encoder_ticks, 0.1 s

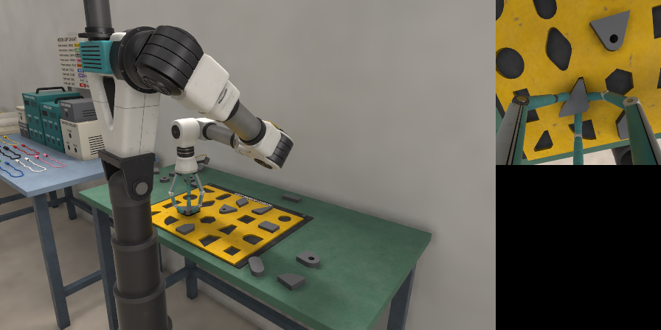R joints 53 4 -88 96 -127 93 39, 285 160 30, 0 0 -100, -63 -78 0, 34, tips 0 -24 198, 19 12 198, -21 12 199. Torso joints 515. Base. Camera -358 -816 572, 66 68 -31, 72 -69 0
2648,2091,1047,3141,603,3106,2495,34,0,-24,198,19,12,198,-21,12,199,515,0,0,2048

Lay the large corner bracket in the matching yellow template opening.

2647,2092,1045,3138,601,3102,2493,19,0,8,187,-17,-14,179,16,-16,179,515,0,0,2048
